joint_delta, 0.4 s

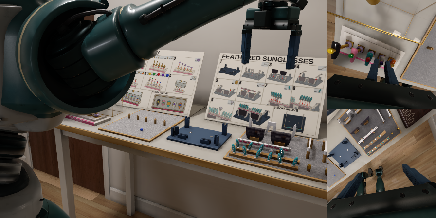R joints 125 44 -110 86 -66 97 -141, 489 -257 297, 0 0 -100, 0 -100 0, 110. L joints 92 95 -101 123 -95 83 -123, 316 414 75, 0 0 -100, 47 -88 0, 18. Torso joints 332. Base. Camera -120 -647 376, 58 76 -28, 79 -61 1

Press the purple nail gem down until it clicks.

L506503510504508514499500 B500500500
